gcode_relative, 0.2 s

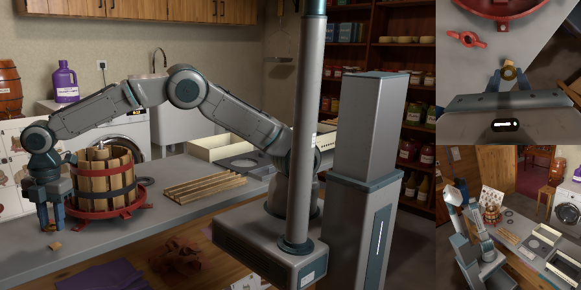R 323 598 828, 0 0 -100, -81 -59 0, 34. Base. Camera -539 772 1265, 74 -61 -28, -63 -78 1

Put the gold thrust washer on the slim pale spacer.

G91 G1 X3.0 Y-4.7 Z46.6 A0.0 B0.0 C0.0 S0.0
